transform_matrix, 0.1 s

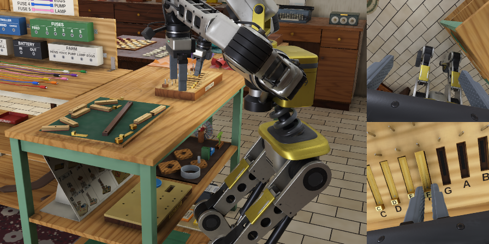R 77 -656 842, 16 -11 -98, -58 -82 0, 13. L 333 160 1040, 0 0 -100, 0 -100 0, 110. Base. Camera 571 1342 1371, -20 -92 -35, -98 21 1
right matrix: 0.801 -0.576 0.165 0.077 -0.565 -0.817 -0.114 -0.656 0.200 -0.002 -0.980 0.842; gripper: 0.013
left matrix: 1.000 0.000 0.000 0.333 0.000 -1.000 0.000 0.160 0.000 0.000 -1.000 1.040; gripper: 0.110
base: 0.000 0.000 0.000

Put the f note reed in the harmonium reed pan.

right matrix: 0.801 -0.576 0.165 0.077 -0.565 -0.818 -0.113 -0.655 0.200 -0.002 -0.980 0.839; gripper: 0.000
